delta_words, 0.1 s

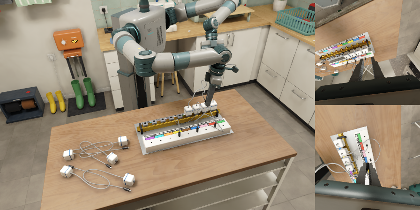R 221 723 926, -16 98 -6, -12 -8 -99, 11. L 295 679 1181, 4 82 -58, 100 -1 5, 29. Base. Camera 949, -3 62 79, 100 5 0

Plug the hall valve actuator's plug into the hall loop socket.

R right 54 down 10 away 19 tipnear 1 ccw 20 tipleft 4 close 11 L right 0 B500500500
